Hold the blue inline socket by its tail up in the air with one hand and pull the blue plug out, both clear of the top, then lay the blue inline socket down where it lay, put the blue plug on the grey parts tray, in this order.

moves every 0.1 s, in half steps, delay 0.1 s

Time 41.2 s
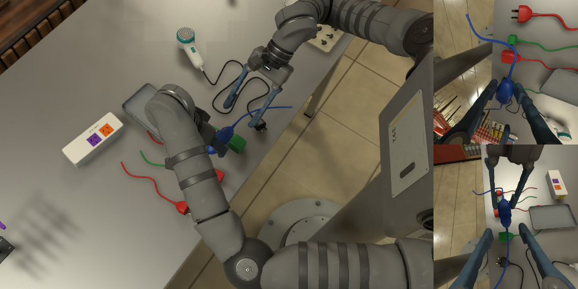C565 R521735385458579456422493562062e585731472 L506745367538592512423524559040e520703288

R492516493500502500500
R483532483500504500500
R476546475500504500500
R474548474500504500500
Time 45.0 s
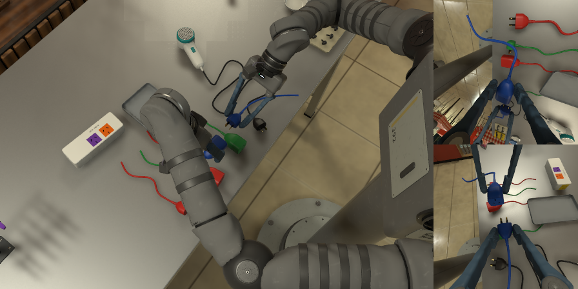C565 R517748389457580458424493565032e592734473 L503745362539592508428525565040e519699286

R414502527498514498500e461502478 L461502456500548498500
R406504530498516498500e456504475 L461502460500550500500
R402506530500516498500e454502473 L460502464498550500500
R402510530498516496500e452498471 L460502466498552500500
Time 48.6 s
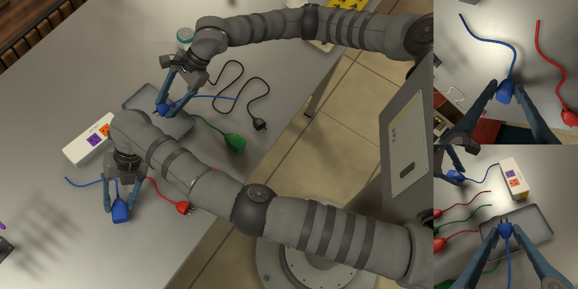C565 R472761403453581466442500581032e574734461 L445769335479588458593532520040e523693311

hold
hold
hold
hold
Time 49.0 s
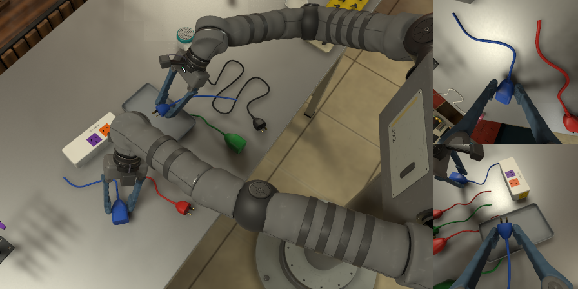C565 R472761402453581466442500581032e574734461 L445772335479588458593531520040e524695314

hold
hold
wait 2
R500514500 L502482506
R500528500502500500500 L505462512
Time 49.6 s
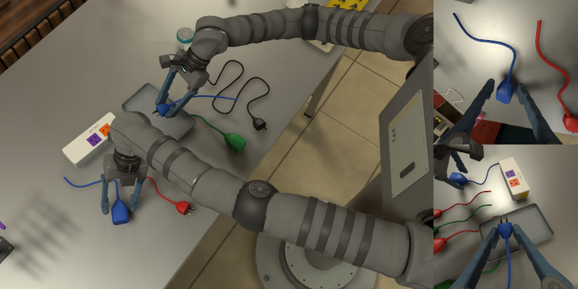C565 R472761403453581466442500581032e574734461 L445771335479588458593531520054e524695314

R500540500 L509434519
R500542500 L514414525
R500538500 L514404525
R500534500 L511402521
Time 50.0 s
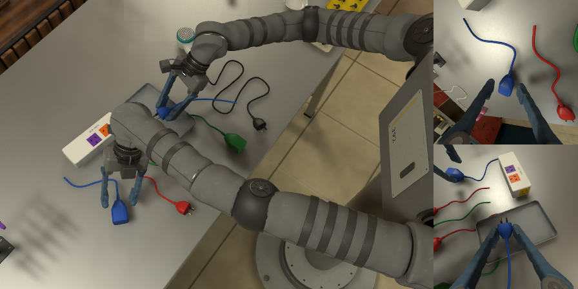C565 R472766402453581466441500581032e575736460 L446763338479588458593532519054e523689313

R500526500 L507414514
R500518500500500500522 L504430508
R500510500 L504456504
L502478502
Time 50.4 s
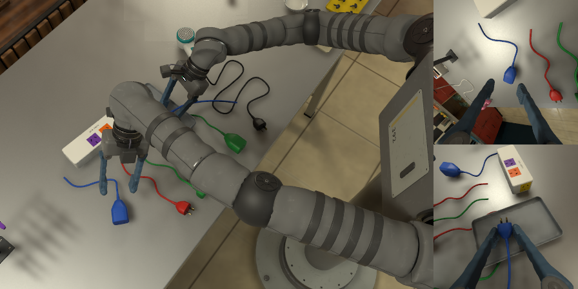C565 R472771402453581466442500581032e576738459 L448747341479588458593532519054e523679313

L502492500500500500500
hold
L500500500
hold
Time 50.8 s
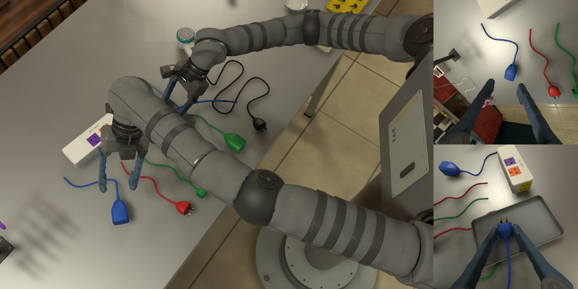C565 R472771403453581466442500581037e576738459 L448745341479588458593532519054e523678312

hold
R502500500
R508484504
R515462509
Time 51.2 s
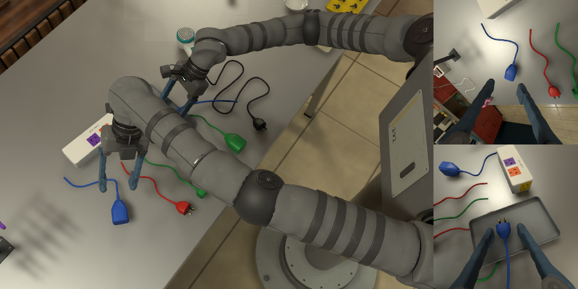C565 R472771403453581466442500581054e576738459 L448746341479588458593532519054e523678312

R521432515e501474524
R523410519e500464530
R521402517e494458528
R517406513e489456525
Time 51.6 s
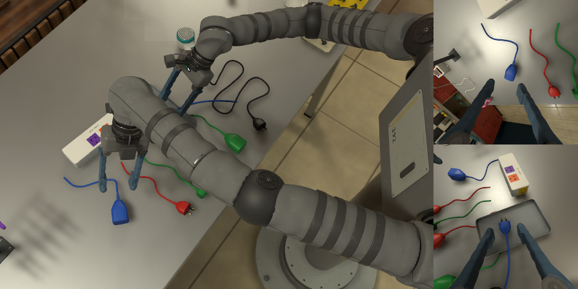C565 R476758405452581467442499581055e576733464 L448746341479588458593532519054e523678312

R512420507
R506438504
R504462502
R500480500
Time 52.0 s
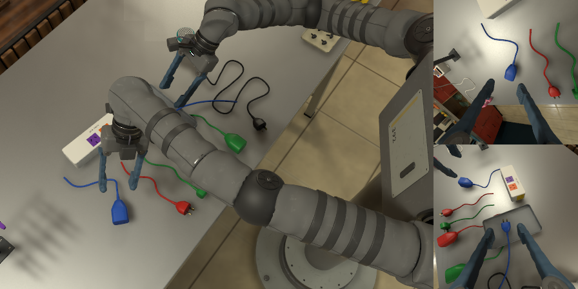C565 R477747406452581466442499581055e574728466 L448746341479588458593532519054e523678312

hold
R500498500
hold
hold
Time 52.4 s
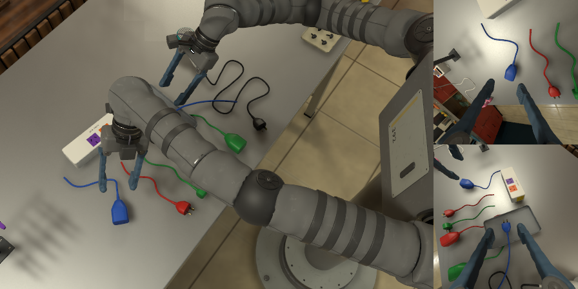C565 R477746406453581466442500581055e574727466 L448746341479588458593532519054e523678312

hold
hold
hold
hold
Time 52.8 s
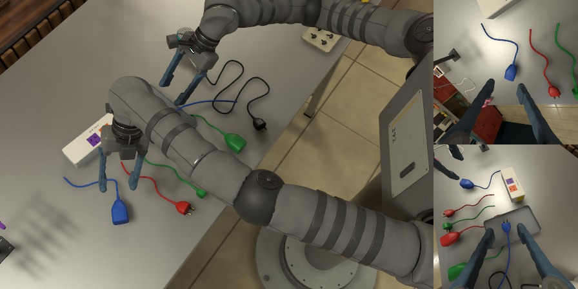C565 R477746406453581466442500581055e574727466 L448746341479588458593532519054e523678312

hold
hold
hold
hold
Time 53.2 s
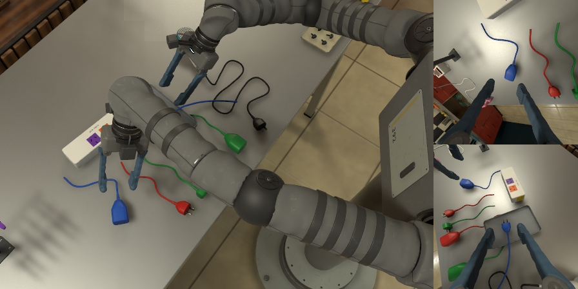C565 R477746406453581466442500581055e574727466 L448746341479588458593532519054e523678312

done
